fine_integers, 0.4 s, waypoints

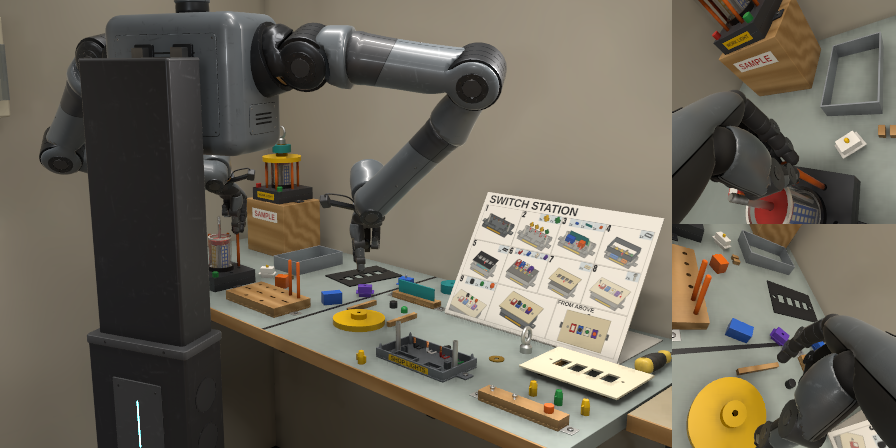R 341 -209 141, 0 0 -100, 93 37 0, 46, tips 16 4 123, 27 88 125, 6 44 75, -13 40 66. L 510 210 146, 0 -3 -100, -96 -28 1, 0, tips 17 -38 124, 24 -53 125, 6 -53 124, -13 -41 61. Base. Camera -1151 -834 581, 89 41 -21, 42 -91 -1
34062,-20905,14144,17616,26007,10,4597,1630,352,12335,2734,8834,12514,560,4363,7476,-1311,4024,6633,51045,21017,14553,24945,-18734,203,0,1680,-3815,12373,2405,-5343,12467,560,-5321,12438,-1331,-4119,6125,0,0,0

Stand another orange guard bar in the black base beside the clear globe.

34047,-20916,14144,17616,26008,13,4595,1643,361,12338,2684,8798,12509,560,4382,7446,-1319,4023,6643,51051,20969,14155,24917,-18715,326,57,1746,-4251,12258,2413,-5028,12362,560,-5096,12339,-1320,-4121,6115,-1,1,-1
